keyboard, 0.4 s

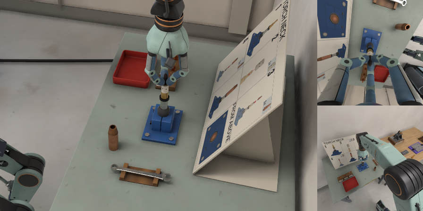R 42 751 895, 0 100 0, -88 0 47, 5, tips 0 -11 146, 9 5 146, -8 6 146. Camera 907, 2 68 73, 100 -4 0

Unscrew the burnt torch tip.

> e4 z5 thumb 0 -13 5 index 14 13 8 middle -18 5 7
